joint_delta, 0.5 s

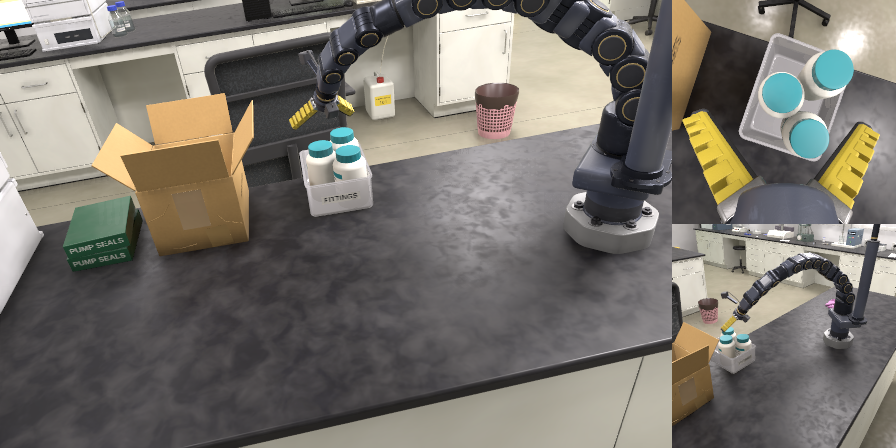R joints -11 19 -12 13 -24 18 -102, 579 153 215, 49 -32 -81, -55 -84 0, 88. Camera -95 979 644, 53 -65 -55, -81 -57 -11

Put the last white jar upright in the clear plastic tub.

R488491498505513503503501
